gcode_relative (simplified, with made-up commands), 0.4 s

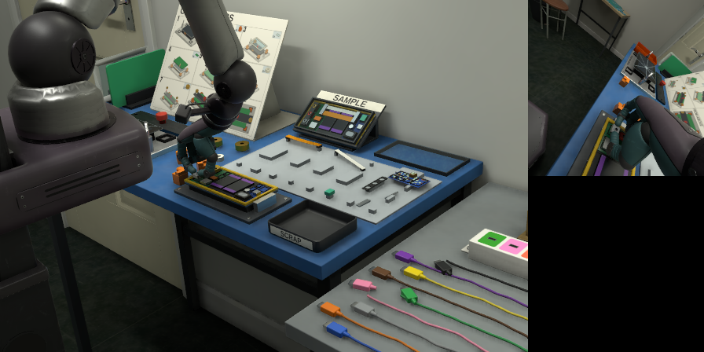R 365 161 28, -4 -2 -100, -10 99 -1, 4, tips 18 33 107, 18 59 108, 6 45 63, -10 43 56, -22 42 51. Base. Camera -308 -952 617, 54 73 -42, 78 -63 -8

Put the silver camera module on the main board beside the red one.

G91 G1 X0.0 Y-0.7 Z-1.6 A0.0 B0.0 C1.1 S0.4
